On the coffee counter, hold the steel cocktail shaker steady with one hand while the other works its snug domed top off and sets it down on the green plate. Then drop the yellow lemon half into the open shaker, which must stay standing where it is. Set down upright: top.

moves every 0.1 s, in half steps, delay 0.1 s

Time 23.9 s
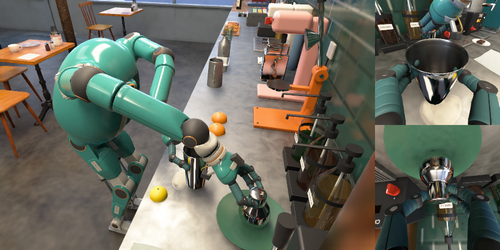C534 R549631354568571480529500596037t500473645i512526646m488529647e443570394 L513630390561531427424500435067t500540645i512456647m488456647e480589503

R498516500
hold
hold
R498502500t500516496i500488497m500487497 Lt500483498i500514499m500514499
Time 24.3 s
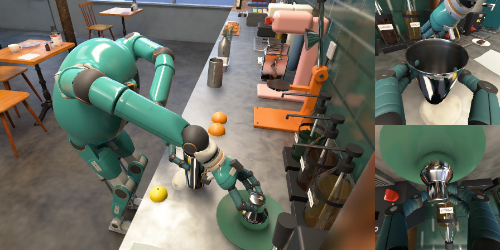C534 R549634354568570480529500596037t500473645i512526646m488528647e443571394 L513630390561531427424500435067t500540645i512456647m488456647e480589503

R498498500t500500501i500499500m500499500 Lt500499500i500500501m500500501
Rt500498500i500501500m500501500 Lt500501500i500499500m500499500
R498496500t500498500i500503500m500503500 L498498502t500502500i500497500m500497500
R490484502t500497499i500504500m500504500 L490492512t500503500i500497500m500497500
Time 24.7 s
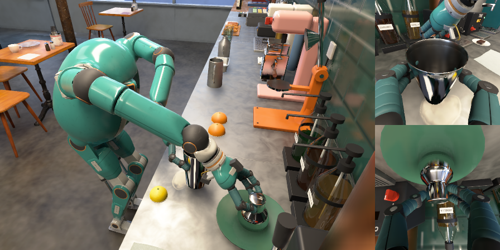C534 R549634355568571480529500596041t500470646i512527646m488530647e443571394 L513630390561531427424500435072t500543645i512454647m488454647e480589503

R481468506t500493500i500510500m500508500 L478486526t500510500i500493500m500493500
R463452509500498502500t500484500i500517500m500515500 L464476545t500520500i500485500m500485500
R447442510501494506500t500484500i500517500m500515500e437468479 L452470558t500519500i500482499m500483499e526438532
R427446503502488512500t500488500 L447464565t500515500i500488499m500489499
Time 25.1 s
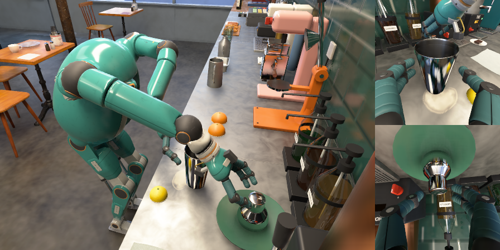C534 R543626356567571480528500596062t500460646i512539647m488540647e438566393 L507626397561531427424500436095t500556646i512444647m488444647e484583507

R412456498501482518500t500494500 L445462565t500507500i500495499
R406466495502476524500i500503500 L443460567502500500500m500499500
R403468493503476526500 L445456569t500499500
R401468494503476526500 L454462557t500499500
